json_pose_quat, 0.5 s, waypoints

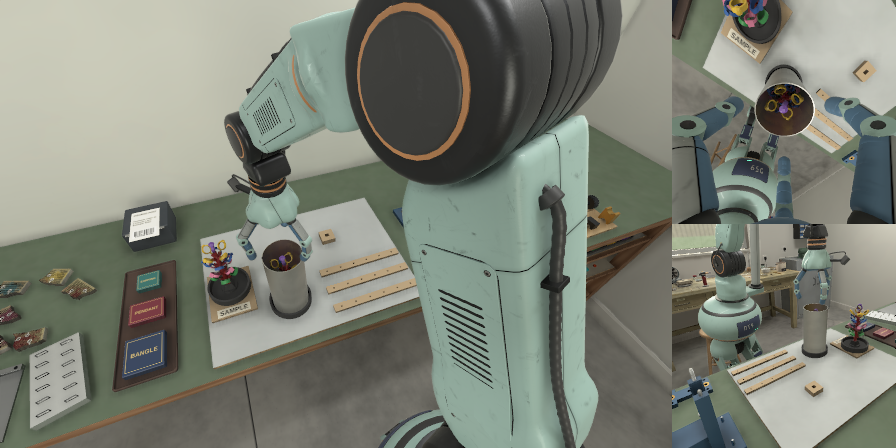R 441 16 239, 1 0 -100, -12 -99 0, 101, tips 0 -59 147, 51 30 146, -50 29 146. Base. Camera 37 164 736, 56 -40 -73, -58 -82 0
{"arm": {"position": [0.441, 0.016, 0.239], "rotation": [0.001, 0.998, -0.061, 0.006], "gripper": 0.101, "thumb": [0.000, -0.059, 0.147], "index": [0.051, 0.030, 0.146], "middle": [-0.050, 0.029, 0.146]}, "base": [0.000, 0.000, 0.000]}

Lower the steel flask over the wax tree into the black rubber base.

{"arm": {"position": [0.440, 0.016, 0.265], "rotation": [-0.002, 0.998, -0.062, 0.002], "thumb": [0.000, -0.058, 0.146], "index": [0.051, 0.029, 0.146], "middle": [-0.050, 0.030, 0.146]}}
